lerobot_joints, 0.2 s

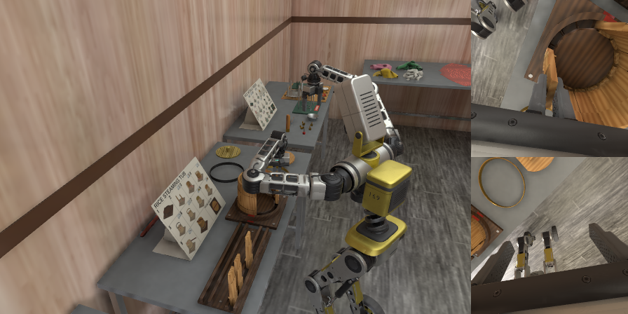R joints 135 23 -123 52 -51 106 -158, 516 -232 402, 0 0 -100, 0 -100 0, 110. L joints 92 46 -79 115 -83 101 23, 387 164 189, 0 0 -100, 73 68 0, 10. Torso joints 387. Base. Camera -597 1200 1117, 68 -54 -50, -64 -77 -4
{"right_j1.pos": 134.7, "right_j2.pos": 22.7, "right_j3.pos": -123.1, "right_j4.pos": 51.6, "right_j5.pos": -50.7, "right_j6.pos": 106.1, "right_j7.pos": -157.6, "right_grip.pos": 100, "left_j1.pos": 92.1, "left_j2.pos": 45.8, "left_j3.pos": -78.7, "left_j4.pos": 115.1, "left_j5.pos": -83.3, "left_j6.pos": 101.0, "left_j7.pos": 23.3, "left_grip.pos": 9, "t1.pos": 387.0, "forward.pos": 0.0, "left.pos": 0.0, "turn_left.pos": 0.0}

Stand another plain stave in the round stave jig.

{"right_j1.pos": 134.7, "right_j2.pos": 22.7, "right_j3.pos": -123.1, "right_j4.pos": 51.6, "right_j5.pos": -50.7, "right_j6.pos": 106.1, "right_j7.pos": -157.6, "right_grip.pos": 100, "left_j1.pos": 91.7, "left_j2.pos": 46.2, "left_j3.pos": -78.9, "left_j4.pos": 114.9, "left_j5.pos": -83.8, "left_j6.pos": 100.8, "left_j7.pos": 22.1, "left_grip.pos": 0, "t1.pos": 387.0, "forward.pos": 0.0, "left.pos": 0.0, "turn_left.pos": 0.0}
